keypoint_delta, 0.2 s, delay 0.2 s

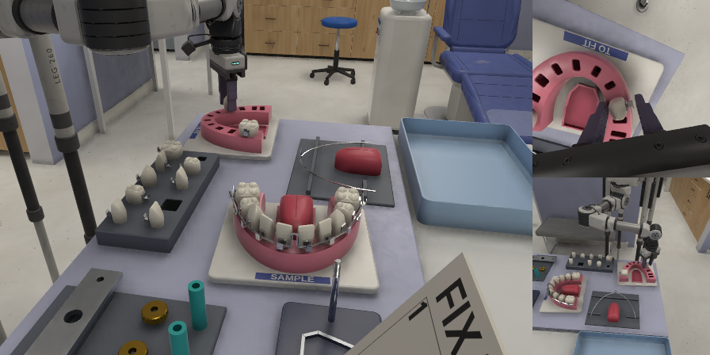R -88 351 979, 0 100 -1, -42 0 91, 41. Base. Camera 414, 0 49 87, 100 -1 0

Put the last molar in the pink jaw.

R500467497495499499503499502
